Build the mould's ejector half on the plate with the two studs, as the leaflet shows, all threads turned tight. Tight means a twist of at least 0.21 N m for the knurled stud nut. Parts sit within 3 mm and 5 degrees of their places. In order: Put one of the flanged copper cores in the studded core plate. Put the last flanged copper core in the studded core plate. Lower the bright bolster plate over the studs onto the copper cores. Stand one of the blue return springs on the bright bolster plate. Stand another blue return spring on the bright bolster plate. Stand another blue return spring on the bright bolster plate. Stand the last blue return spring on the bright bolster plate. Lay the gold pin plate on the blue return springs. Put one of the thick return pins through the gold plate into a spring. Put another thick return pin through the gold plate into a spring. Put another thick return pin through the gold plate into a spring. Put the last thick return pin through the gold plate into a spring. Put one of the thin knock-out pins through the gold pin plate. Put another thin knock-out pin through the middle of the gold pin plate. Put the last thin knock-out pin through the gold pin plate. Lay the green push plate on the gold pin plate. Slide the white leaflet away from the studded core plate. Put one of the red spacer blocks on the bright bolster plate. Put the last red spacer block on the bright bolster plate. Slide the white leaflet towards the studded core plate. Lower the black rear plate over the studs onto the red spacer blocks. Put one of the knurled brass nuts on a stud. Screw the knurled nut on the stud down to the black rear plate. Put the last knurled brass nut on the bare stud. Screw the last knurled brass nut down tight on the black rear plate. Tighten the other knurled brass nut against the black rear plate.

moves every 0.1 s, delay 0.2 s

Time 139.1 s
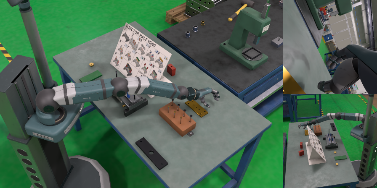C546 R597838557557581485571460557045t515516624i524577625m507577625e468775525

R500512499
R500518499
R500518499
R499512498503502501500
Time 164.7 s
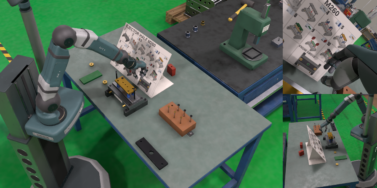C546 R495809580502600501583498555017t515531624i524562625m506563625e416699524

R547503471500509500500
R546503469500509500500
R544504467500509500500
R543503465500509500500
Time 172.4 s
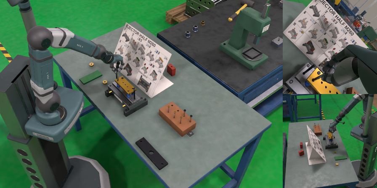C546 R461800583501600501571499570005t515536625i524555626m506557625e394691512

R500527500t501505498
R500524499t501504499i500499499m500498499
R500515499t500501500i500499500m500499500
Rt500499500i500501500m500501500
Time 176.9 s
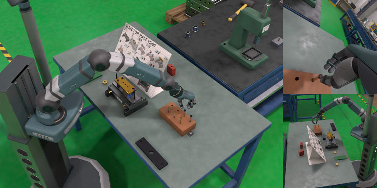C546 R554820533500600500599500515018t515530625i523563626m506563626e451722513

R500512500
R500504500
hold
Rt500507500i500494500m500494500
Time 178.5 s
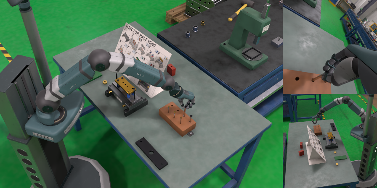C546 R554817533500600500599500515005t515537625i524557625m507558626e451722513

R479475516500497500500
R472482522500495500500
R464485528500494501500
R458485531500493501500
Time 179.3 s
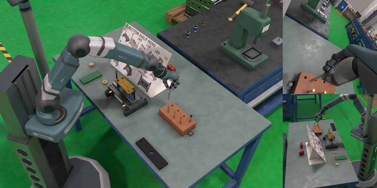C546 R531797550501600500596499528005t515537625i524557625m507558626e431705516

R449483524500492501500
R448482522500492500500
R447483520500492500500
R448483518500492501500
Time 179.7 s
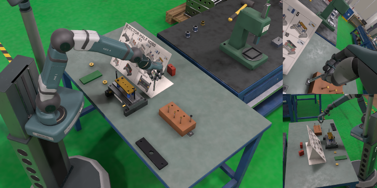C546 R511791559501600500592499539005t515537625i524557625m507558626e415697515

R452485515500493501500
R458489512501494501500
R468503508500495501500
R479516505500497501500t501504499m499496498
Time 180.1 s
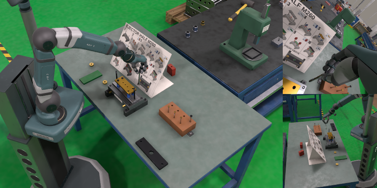C546 R490784565502600500587498549005t515537625i524557625m507558626e399692511

R489523504
R496522502
R499514501
hold
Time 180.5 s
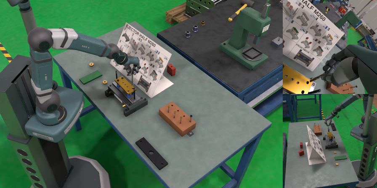C546 R483790567501600501586499552005t516537625i524557625m506557626e395691509

hold
hold
hold
R500503500
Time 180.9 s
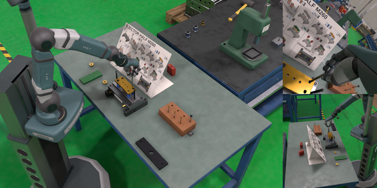C546 R483793567501600501586499552005t516537625i524557625m506557626e397691510

R499506500
R499508500
R500507500
R500504500
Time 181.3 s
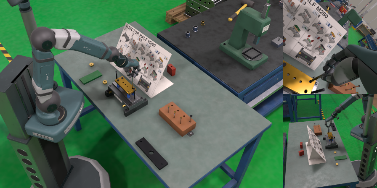C546 R483794567501600501586499552005t516537625i524557625m506557626e397692511

Rt499505499i499498500
hold
hold
R500505499
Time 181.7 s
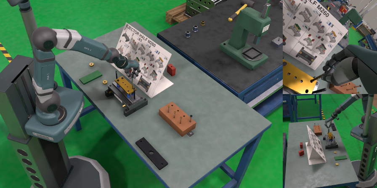C546 R483796567501600501586499552005t516537625i524557626m506557626e398692511

R500511499501500499500
R500514499501501499500
R499515499501501500500
R499518499501501500500
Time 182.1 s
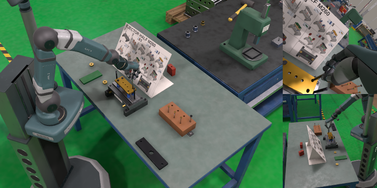C546 R483799567501600501586498552005t516537625i524556626m506557626e399692512

R500521499501501500500
R501523500
R500523500
R500522500
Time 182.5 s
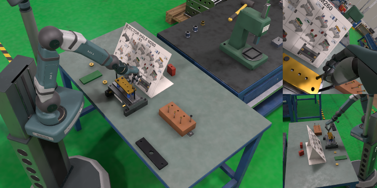C546 R482806567501600503586497550005t516537625i524556626m506557626e404693515

R500519499t499504499m500498499
R500512499t500501500i500499500m500499500
Rt500499500i500501500m500501500
Rt500497500i500504500m500503500
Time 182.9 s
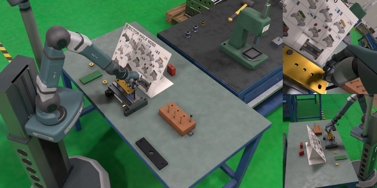C546 R482815567501600502586498550005t515537625i524556626m506558626e410695518

Rt500496500i500505500m500504500
R500500500
Rm500501500
Rt500500499
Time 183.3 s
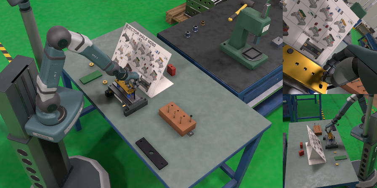C546 R482816567501600503586497550013t515533625i524561626m506561626e411696519

Ri500499499
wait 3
R500494500
R501487500
R505477499500501500500
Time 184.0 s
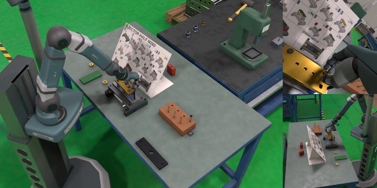C546 R482816567501600503586498550013t515533624i524560625m506562626e411696519

R511471498500502500500t500498500i500502500m500501499
R521476495500503500500
R532487493500505500500
R542498490499506500500
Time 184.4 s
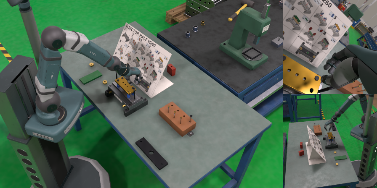C546 R486806567502600503587497549015t515532624i524561625m506562625e406694516

R548503486499507500500
R549506482499508500500
R549506480500508500500
R549506478500507500500
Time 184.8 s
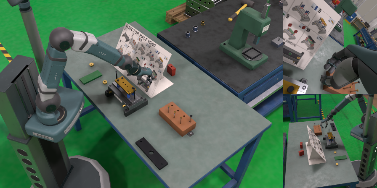C546 R503805562501600502591498541017t515531624i524562625m506562625e414696517

R549506476500507500500
R548506473500507500500
R546506471500507499500
R545505469500507499500
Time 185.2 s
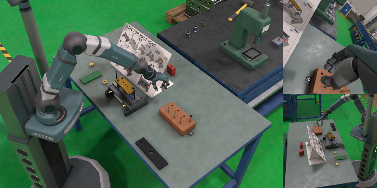C546 R523808554500600501595500531017t515531624i524562625m506563625e427703518

R544505468500507500500
R542505467499507500500
R541506466499506500500
R538505465500506499500
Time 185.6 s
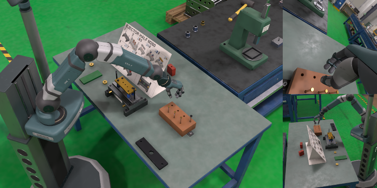C546 R541810542500600501598500521017t515531624i524562625m506563625e439710516

R536505465500506499500
R529507469500505499500
R522511476500504500500
R514515485
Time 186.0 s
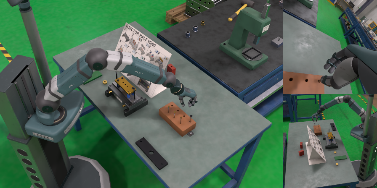C546 R557812528500600500599500512017t515531624i524562625m506563625e449719512

R507517492500501500500
R502512496
R500505498
R500500499500500499500
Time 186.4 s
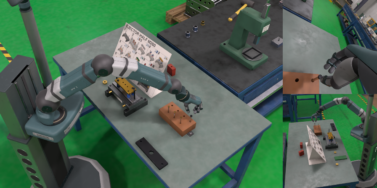C546 R562818523499600500600501509017t515531624i524562625m506563625e455726510

hold
hold
R500507501
R500514501
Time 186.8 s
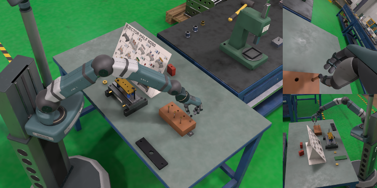C546 R562819523500600500600500509017t515531624i524562625m506563625e455726509

R500518501
R500517500
R500511500
hold
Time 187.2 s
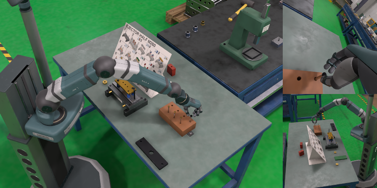C546 R562824523500600500600500509017t515531624i524562625m506563625e456729510

hold
Rt500505500i500496500m500496500
hold
Rt500505500i500496500m500496500
Rt500504500i500496500m500496500
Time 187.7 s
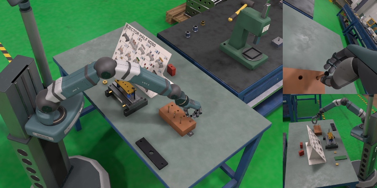C546 R562826523500600500600500509015t515532624i524562625m506562625e457730510

Rt500504500i500496500m500496500
Rt500499500i500496500m500501500
Rt500502499i500499500m500499499
Rt500506498m500497499
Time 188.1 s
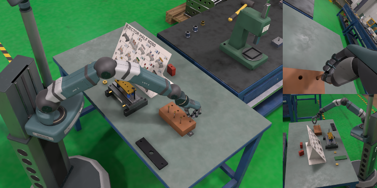C546 R562826523500600500600500509006t515536625i524557625m506558626e457730510

R499499500
R499492500i499499499
R500481500t500504499
R500467500
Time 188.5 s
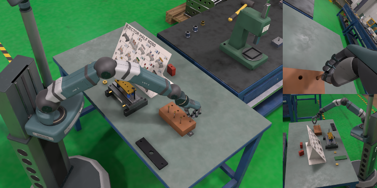C546 R562826523500600500600500509005t516537624i524556626m506558626e457730510

R499457500
R496455504500499500500
R490459509
R482467516500497501500
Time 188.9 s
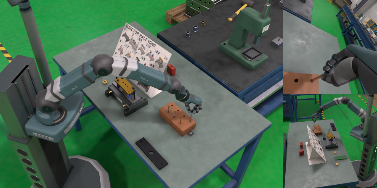C546 R562814523500600500600500509005t516536624i524556625m506557626e453724510

R474475523500496500500
R467483528500494500500
R462486531500494500500
R459488531500493500500
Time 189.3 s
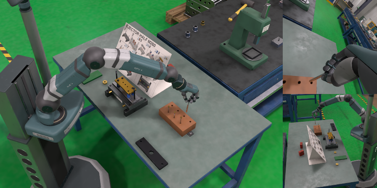C546 R555800529500600500599500513005t516536624i524556625m506557626e445715511

R457488530500493501500
R456488529500493501500
R455487528500493501500
R454487526500493500500
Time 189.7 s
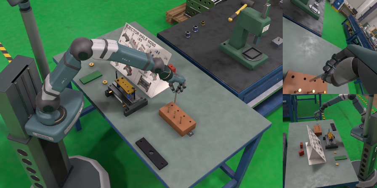C546 R539795541501600500598499522005t516536624i524556625m506557626e432705514

R453486525501493500500
R452486523501493501500
R451486521500493501500
R450487519500493501500
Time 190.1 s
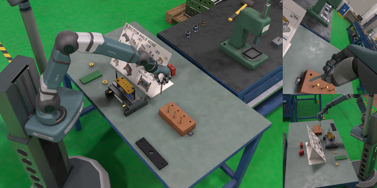C546 R520790551502600500595499532005t516536624i524556625m506557626e418698514

R450486517500493500500
R450486515500493500500
R450487512500493501500
R454492509500494501500
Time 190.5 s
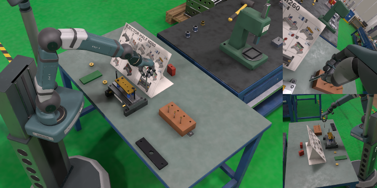C546 R500784558502600500591498541005t516536624i524556625m506557626e402692511

R460500507500494501500
R472515506500496501500
R483527504500497501500
R493529503
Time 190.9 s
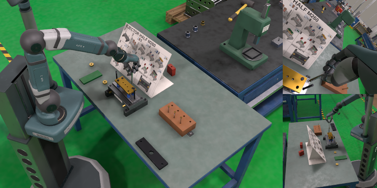C546 R481781562502600501587498549005t516536624i524556625m506557626e388690505

R498523501
R499513500
hold
hold
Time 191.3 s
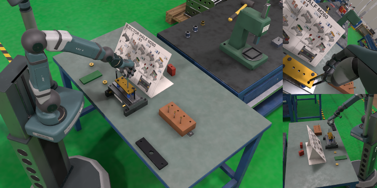C546 R477792563501600500586499552005t516536624i524556625m506557626e390691506

Rt499504499i500499500m500497498
hold
hold
R502502499500501500500
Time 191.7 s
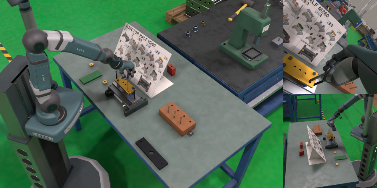C546 R476793563501600500586499552006t516536624i524557625m506557625e391691507

R503505497
R502507498
R501507499
R500505499
